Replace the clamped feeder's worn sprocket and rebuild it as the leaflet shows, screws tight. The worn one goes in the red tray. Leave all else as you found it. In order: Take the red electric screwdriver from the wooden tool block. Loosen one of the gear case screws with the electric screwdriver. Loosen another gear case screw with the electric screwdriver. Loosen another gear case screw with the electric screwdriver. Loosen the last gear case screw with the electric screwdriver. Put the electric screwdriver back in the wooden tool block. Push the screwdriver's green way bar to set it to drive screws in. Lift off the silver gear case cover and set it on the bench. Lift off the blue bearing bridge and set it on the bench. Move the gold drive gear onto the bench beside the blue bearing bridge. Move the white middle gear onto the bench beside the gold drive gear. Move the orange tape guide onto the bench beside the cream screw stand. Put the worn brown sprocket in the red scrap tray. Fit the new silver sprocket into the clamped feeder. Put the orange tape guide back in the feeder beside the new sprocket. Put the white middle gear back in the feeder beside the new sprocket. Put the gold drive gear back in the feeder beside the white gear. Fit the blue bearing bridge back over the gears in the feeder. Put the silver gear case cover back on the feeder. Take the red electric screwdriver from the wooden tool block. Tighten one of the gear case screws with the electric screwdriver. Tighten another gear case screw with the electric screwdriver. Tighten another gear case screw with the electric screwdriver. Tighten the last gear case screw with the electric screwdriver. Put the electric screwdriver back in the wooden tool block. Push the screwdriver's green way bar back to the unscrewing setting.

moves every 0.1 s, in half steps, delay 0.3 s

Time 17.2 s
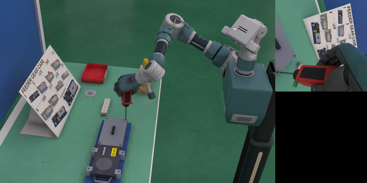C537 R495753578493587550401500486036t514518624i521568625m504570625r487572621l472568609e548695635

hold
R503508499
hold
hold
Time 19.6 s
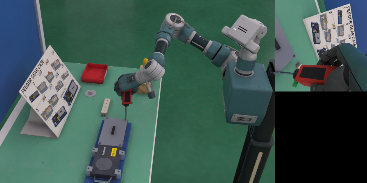C537 R495752578493587550401500486036t515518624i521568625m504570625r487572621l472567609e548694635

hold
hold
hold
R503506499
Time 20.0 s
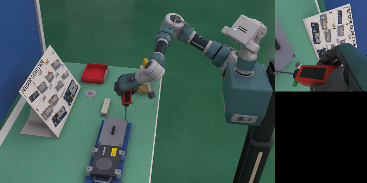C537 R495752578493587550401500486036t515518624i521568625m504570625r487572621l472567609e548694635

R503504499
R503502499
R503500499
R503496497
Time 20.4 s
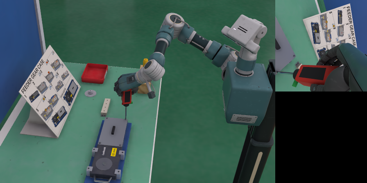C537 R495752578493587550401500486036t515518624i521568625m504570625r487572621l472567609e548694635

R503496497
R503494497
R503492499
hold
